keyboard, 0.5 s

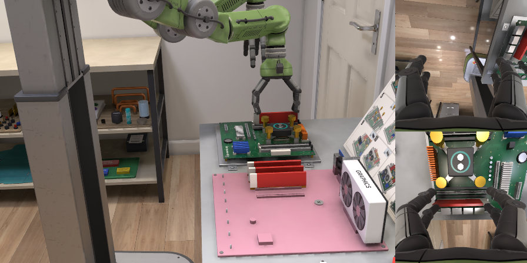R 213 514 1302, 0 97 -24, -100 0 -1, 96, tips 18 -56 147, 18 56 147, -18 56 146, -18 -55 146. L 173 420 1534, 0 100 0, 6 0 -100, 126, tips 18 74 147, 18 -74 147, -18 -74 147, -18 74 147. Base. Camera 588, -2 41 91, 100 4 0

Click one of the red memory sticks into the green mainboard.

R> a3 f14 s6 e1 middle 0 0 1
